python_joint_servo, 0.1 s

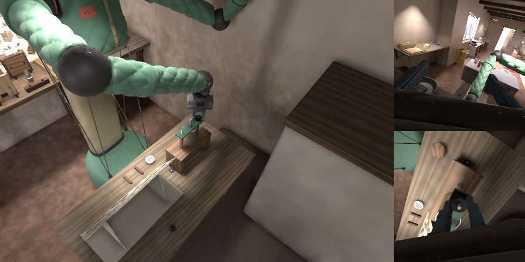R joints 97 15 -122 105 -91 59 -40, 660 75 249, -1 0 -100, 79 61 -1, 28. L joints 46 44 9 109 -70 78 -20, 702 409 855, 41 -91 -7, -91 -42 0, 110. Torso joints 882. Camera 1096 -593 1084, -35 54 -76, 79 60 6
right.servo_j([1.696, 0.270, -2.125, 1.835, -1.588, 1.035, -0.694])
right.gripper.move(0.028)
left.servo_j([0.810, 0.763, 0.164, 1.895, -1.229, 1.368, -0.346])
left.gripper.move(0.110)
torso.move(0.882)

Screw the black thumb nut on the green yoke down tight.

right.servo_j([1.696, 0.265, -2.129, 1.832, -1.590, 1.036, -0.194])
right.gripper.move(0.000)
left.servo_j([0.808, 0.763, 0.165, 1.896, -1.229, 1.368, -0.347])
torso.move(0.883)
